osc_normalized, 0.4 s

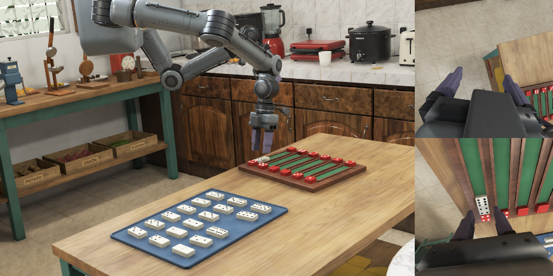R 484 -161 889, -16 -13 -98, 62 -79 0, 44. L 580 255 1058, 41 7 -91, 33 -94 7, 94. Base. Camera 341 -1944 1434, -2 96 -27, 100 0 -8

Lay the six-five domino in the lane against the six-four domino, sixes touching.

[0.001, -0.001, 0.066, 0.000, 0.000, 0.000, 0.07, 0.000, 0.000, 0.000, 0.000, 0.000, 0.000, -1.00, 0.000, 0.000, 0.000]
